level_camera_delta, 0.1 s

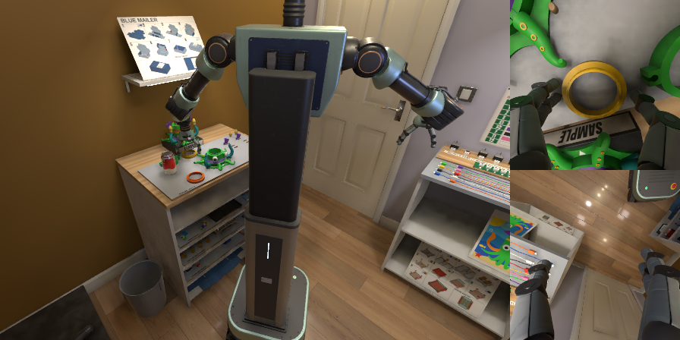R 779 547 1108, 0 100 0, -97 0 25, 126, tips 0 -75 146, 12 74 147, -12 74 147. L -384 737 1338, 0 100 0, -92 0 -39, 102, tips 0 60 145, 12 -59 147, -12 -59 146. Base. Camera 1625, 1 54 84, 100 -1 0

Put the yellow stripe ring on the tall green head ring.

R500500500500500500500 L500500499500500500498t500497500i500502500m500502500
